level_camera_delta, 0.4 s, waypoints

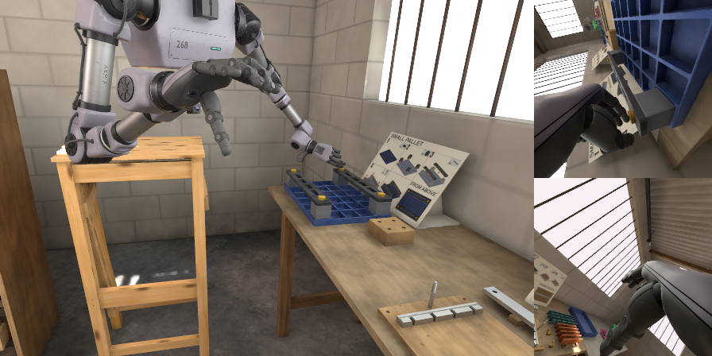R -29 57 456, 64 56 -53, 55 -81 -20, 96, tips 15 -12 123, 26 105 124, 5 106 125, -16 106 122, -40 102 103. L 350 372 1391, 89 42 20, -24 3 97, 20, tips 15 -29 124, 22 -62 125, 5 -65 125, -11 -40 66, -27 -38 60. Base. Camera 482, 1 31 95, 100 -3 0

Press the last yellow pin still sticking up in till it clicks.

R499500499500500500500t500500500i500500500m500500500r500500500l500500500 L499476497500498500521t500510500i502481501m500490500r500500500l500500500 B500500500
